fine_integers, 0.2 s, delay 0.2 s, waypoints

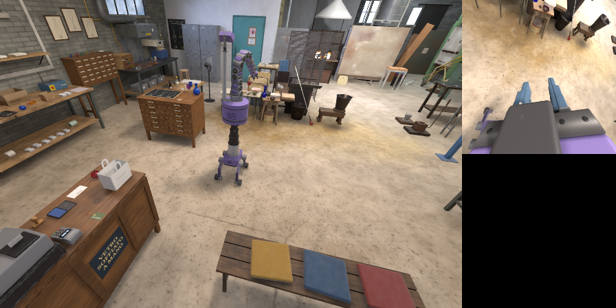R 503 -135 1376, 68 -15 -71, 29 -85 45, 38. Base. Camera -2271 -624 2071, 78 23 -58, 30 -95 3
50308,-13515,137614,25599,6344,9678,3770,0,0,0

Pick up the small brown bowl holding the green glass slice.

50156,-13495,137670,25596,6339,9694,3770,7654,-808,-43
